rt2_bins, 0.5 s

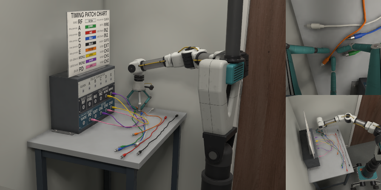R 683 -508 -19, 0 0 -100, 39 92 0, 23, tips 0 -18 167, 15 9 168, -15 9 167. Base. Camera -414 1269 656, 50 -83 -26, -85 -52 2

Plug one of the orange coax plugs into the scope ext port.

0 141 119 127 127 125 111 221 128 128 128 128 128 128 128 128 128 128 128 128
